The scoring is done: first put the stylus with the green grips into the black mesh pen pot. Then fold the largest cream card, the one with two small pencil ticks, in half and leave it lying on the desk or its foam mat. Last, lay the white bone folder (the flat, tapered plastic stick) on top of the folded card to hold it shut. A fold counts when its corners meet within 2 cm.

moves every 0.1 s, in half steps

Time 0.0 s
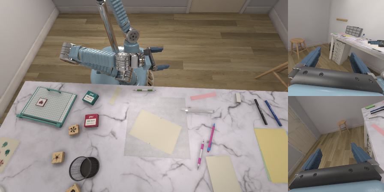C564 R524639373590529532526521406094e396634381 L539627505562507422422502438094e438614505

R500498500 L500498500
R500492500 L500492500
R500478500e500482500 L500478500e500482500
R500460500e500464500 L500460500e500464500
R500448500e500452500 L500448500e500452500
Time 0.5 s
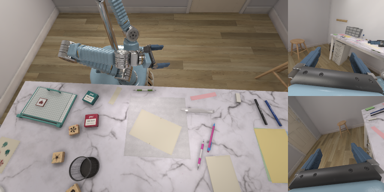C564 R524635373590529532526521406094e396631381 L539623505562507422422502438094e437611505

R500446500e502452502 L500444500e500454500
R500450500e502454502 L500448500e500456500
R500460500e498458498 L500460500e500456500
R500476500e496468496 L500476500e500464500
hold
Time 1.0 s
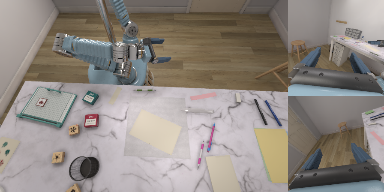C564 R524624374590529532526521406094e396620381 L539613505562507422422502438094e438600505

R500498500
hold
hold
hold
R486506486496502504490
R473516469492506508469
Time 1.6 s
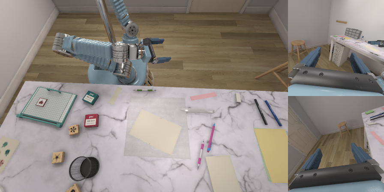C564 R524625373590529532526521406094e396620382 L539613505562507422422502438094e438599505

R454528449488512516500
R438538434485516520463
R426546422483516524500
R422550418481516525500
R421550416483516528500
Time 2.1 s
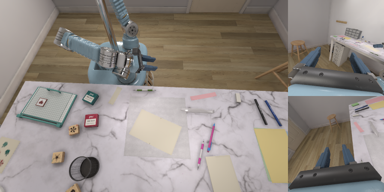C564 R508635357587547516512511401040e394621394 L539613505562507422422502438094e438599505

R419550416483518528500e507498534
R422548418487516528500
R430542426487514524500
R446534442491510520500
R461522461494508514500
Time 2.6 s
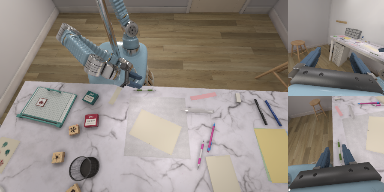C564 R491645339578563501499502400040e396620400 L539613505562507422422502438094e438599505

R481510479
hold
R500498498500500502500
hold
hold
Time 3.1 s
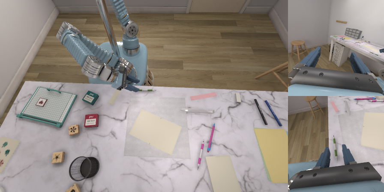C564 R487647336574567498497500400040e397619401 L539613505562507422422502438094e438599505

R502510502500500500495
R504522506500500500488
R506534510
R506538510
R506536506
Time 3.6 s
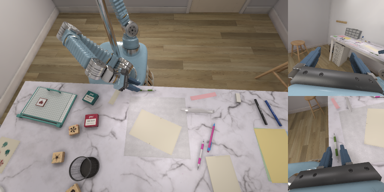C564 R488654337574567498497500400028e396620402 L539613505562507422422502438094e438599505

R502526504e492508498
R500514500
R500502500500500500497
R502498500500500500497
hold
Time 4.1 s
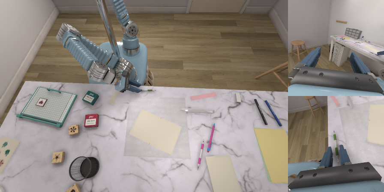C564 R489657338574567498497500400025e395621401 L539613505562507422422502438094e438599505

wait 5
R500496498
hold
hold
hold
R500500500
R500504500
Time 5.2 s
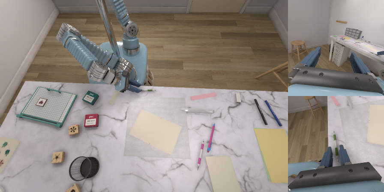C564 R489657338574567498497500400025e395621401 L539613505562507422422502438094e438599505

R500508500
R500510500
R500510500
R500510500
R500510500
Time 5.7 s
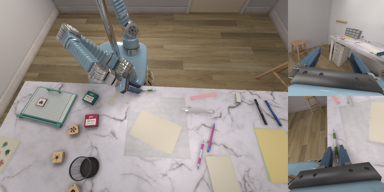C564 R489660338574567498497500400025e395621401 L539613505562507422422502438094e438599505

R500510500
R500510500
R500498500
hold
hold
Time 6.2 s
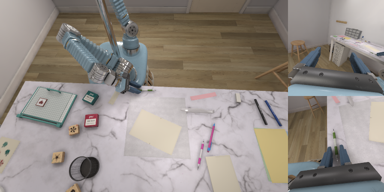C564 R489661338574567498497500400025e395622401 L539613505562507422422502438094e438599505

hold
hold
hold
R500498500500500500482
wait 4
R500498498500500500497
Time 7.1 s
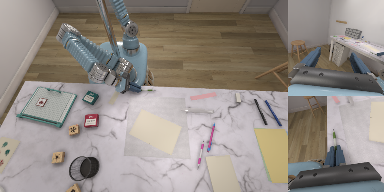C564 R488661338574567498497500400008e395622401 L539613505562507422422502438094e438599505

hold
hold
hold
R500478500
R500458498500500502500
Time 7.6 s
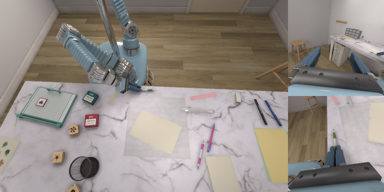C564 R488658338574567498497500400008e395621401 L539613505562507422422502438094e438599505

R494438490498498506500
R485428478494496512500
R467426453487494522500e529468475
R454432431481492531500
R444440416477490539500
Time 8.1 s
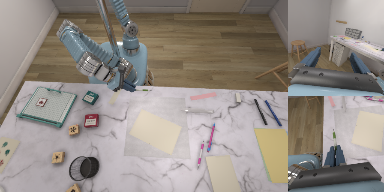C564 R481642327562578494502490401008e402614397 L539613505562507422422502438094e438599505

R443442410475488543500
R441442408475486545500
R443442406473486547500
R445446408473488549500
R447446408473488549500e560472448
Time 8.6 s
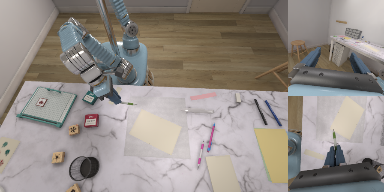C564 R468629307533593482519475405008e416604385 L539613505562507422422502438094e438599505

R449448410473488549500e556478450
R451450412471486549500
R453452415471486549500
R453454415471486549500
R454458419473488547500
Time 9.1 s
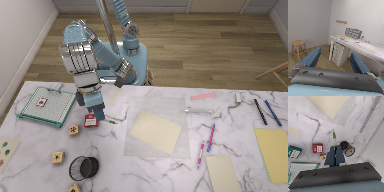C564 R455616284494591460544466417008e430599374 L539613505562507422422502438094e438599505

R456462421471488549500
R456466421471486549500
R456470423471486549500
R456480423471486549500
R458494425473486549500
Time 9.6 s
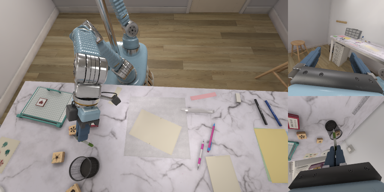C564 R444610265466571438566471430008e436598370 L539613505562507422422502438094e438599505

R458508429473488547500
R462518435475488543500
R469520453481490533500
R479518467487492522500
R490508484492494512500
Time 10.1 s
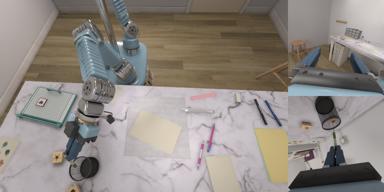C564 R437614252454548425578481440008e438598371 L539613505562507422422502438094e438599505

hold
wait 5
R498498502
hold
hold
hold
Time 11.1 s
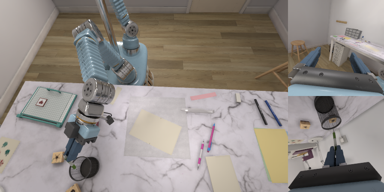C564 R437614252454547425579482441008e437598371 L539613505562507422422502438094e438599505

R498510494506500498500
R498528486512502496500
R499546476520502497500
R499556472522500497500
R499552474520500497500
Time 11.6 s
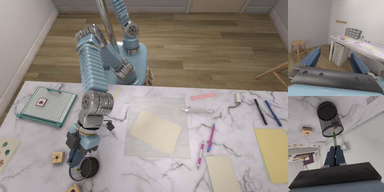C564 R436623248455556431578487438008e442598365 L539613505562507422422502438094e438599505

R499546480516500496500
R498540484512500496500
R496538486510500498500
R498534488508500498500
R498530492506500498500
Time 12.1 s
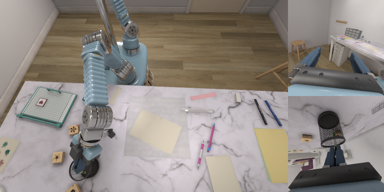C564 R436634243456565438577492437008e448599359 L539613505562507422422502438094e438599505

R498516496
hold
hold
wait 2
R500496502500500500514
hold
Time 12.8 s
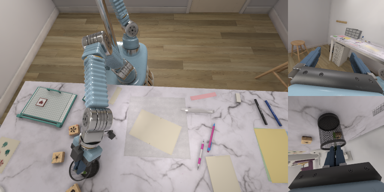C564 R436636243456566439577492437011e449600358 L539613505562507422422502438094e438599505

hold
hold
hold
hold
hold
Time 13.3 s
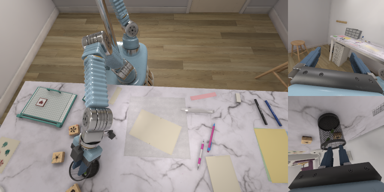C564 R436636243456566439577492437022e449600358 L539613505562507422422502438094e438599505

hold
R502480504
R506458510502498500500
R511438518502496502500
R517434525506490508500
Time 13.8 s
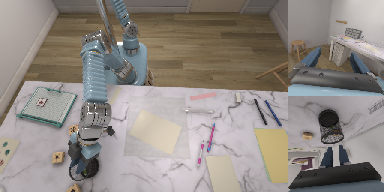C564 R437628245457566439579494438022e448599359 L539613505562507422422502438094e438599505

R525458529515476518500
R531490533525462529500
R541514539533450537500
R545520543537442543500e463500519
R547522547539436547500
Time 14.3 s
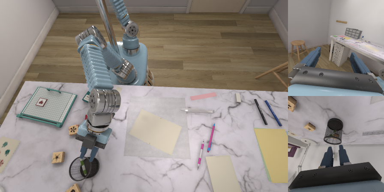C564 R446627253460569439592526470022e442599363 L539613505562507422422502438094e438599505

R547524547539434549508
R547524547538434551500
R549524547536432551514
R547524547536432551500
R547522547534432551503
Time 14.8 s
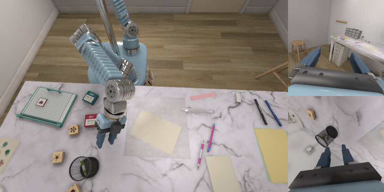C564 R459634266465572440565565540040e435599366 L539613505562507422422502438094e438599505

R547522547534432553500
R547522545532432553500
R545522545530432553500
R547522545528432555500
R545522545528432557500
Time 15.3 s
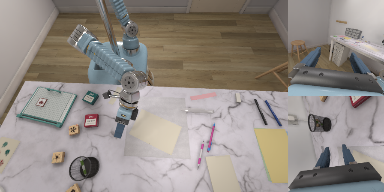C564 R470640277467572439496564577040e431600367 L539613505562507422422502438094e438599505

R547522545528432557500
R545520543526434557500
R545522545526434559500
R543520543524438557500
R541518539522442555500
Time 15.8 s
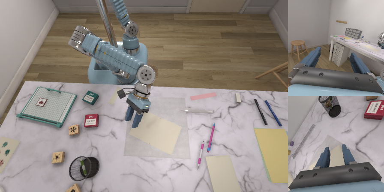C564 R482646288466569436430527566040e432600365 L539613505562507422422502438094e438599505

R535516533519448547500
R527514529515458538500
R519508521511472526500
R514504512508482516500
R506500506504490508500
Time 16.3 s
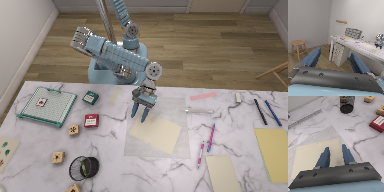C564 R487649293467567434411500545040e434600364 L539613505562507422422502438094e438599505

hold
hold
hold
R496512494
R492528488
R492542486e500504492
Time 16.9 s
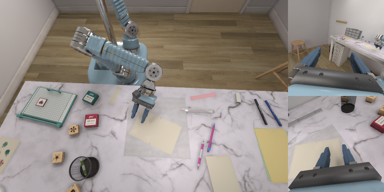C564 R487652292467567433410500544040e434600364 L539613505562507422422502438094e438599505

R494544490500500498500
R496536494
R498524498
R500518500
R500514500
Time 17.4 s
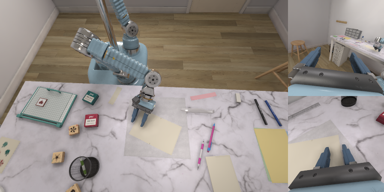C564 R486660291468567433410500544040e435601363 L539613505562507422422502438094e438599505

R498512502
hold
hold
hold
R498512500504500500497
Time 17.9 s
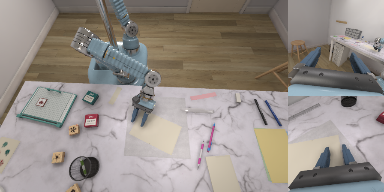C564 R486660291468566432410501544040e435601363 L539613505562507422422502438094e438599505

hold
R498512498504500500497
hold
hold
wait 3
R500508498508500508500
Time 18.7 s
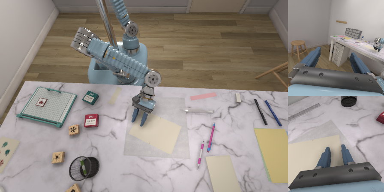C564 R486660291468566432410501544036e435601363 L539613505562507422422502438094e438599505

R502506498511500518500
R504504498513500522500
R504504498513500524497
R504504496515500524496
R504504496515500524508
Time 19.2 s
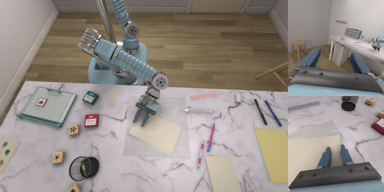C564 R487659291455565439412480543032e443600360 L539613505562507422422502438094e438599505

R502504496515500524497
R502504496513500522500
R502504498510500516497
hold
R498506500504500502497
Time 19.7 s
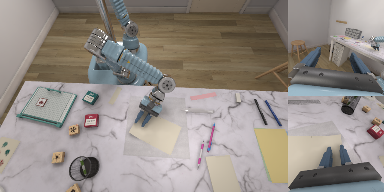C564 R488659290447562442415467541024e451599358 L539613505562507422422502438094e438599505

hold
R496506500504500500497
hold
R496506500502500502497
hold
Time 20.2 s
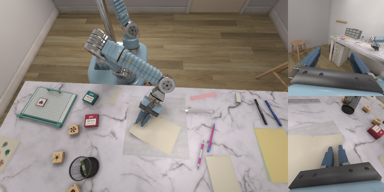C564 R488659290447562442415467541019e451599358 L539613505562507422422502438094e438599505

hold
hold
hold
R500498500500500500500
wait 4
R494496502500500494508
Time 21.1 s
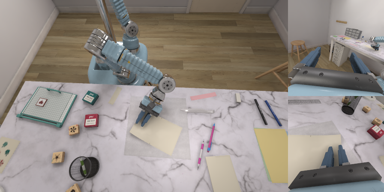C564 R489659290447562442415467541018e451599358 L539613505562507422422502438094e438599505

R490494504496500486517
R490496504491500474500
R494500502487500468500
R496502502485500464500
R498504502483500463500
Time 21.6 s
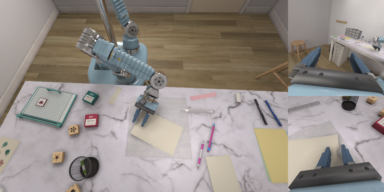C564 R487659291461567437410489543035e440600361 L539613505562507422422502438094e438599505

R500504502483500465500
R500502500485500468491
R500498500489500476500
R500496498493500482485
R500498500
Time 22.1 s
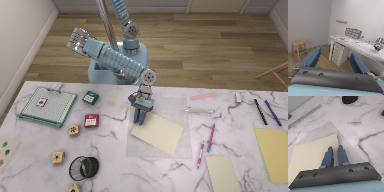C564 R487659291477567429411515543016e430602365 L539613505562507422422502438094e438599505

R498500500498500496491
R494500504
R492500504500500500497
hold
R498500502500500500506
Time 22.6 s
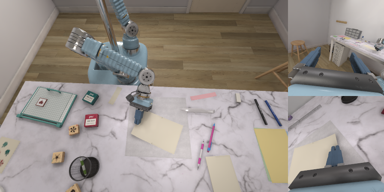C564 R486660291479566428411517543001e428602365 L539613505562507422422502438094e438599505

R498500500500500500505
hold
R500498500500500500495
R500498500
R498500502
